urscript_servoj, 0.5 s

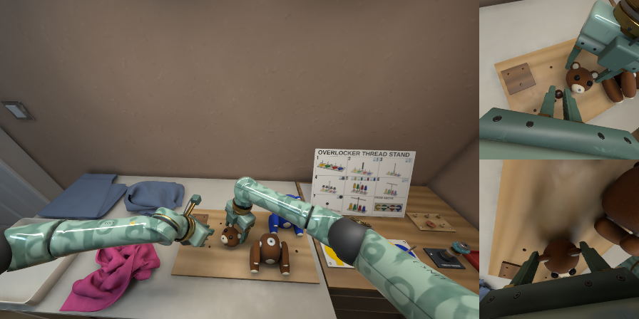R joints 60 3 -75 64 96 -97 -46, 453 35 64, -16 18 -97, -74 -67 0, 77. L joints 59 49 -89 120 51 -63 -116, 429 128 111, 42 -34 -84, -59 -81 3, 15. Torso joints 367. Base. Camera 142 4 657, 79 4 -62, 5 -100 0
servoj([1.0450, 0.0532, -1.3038, 1.1119, 1.6750, -1.6996, -0.8109]) # right
rq_move(75) # right
servoj([1.0314, 0.8638, -1.5448, 2.0921, 0.8822, -1.0955, -2.0266]) # left
rq_move(219) # left
set_torso([0.367])
set_base([0.000, 0.000, 0.0000])

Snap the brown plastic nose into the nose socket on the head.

rq_move(77) # right
servoj([0.9815, 0.8856, -1.5716, 2.1664, 0.7063, -0.9375, -2.1742]) # left
rq_move(254) # left
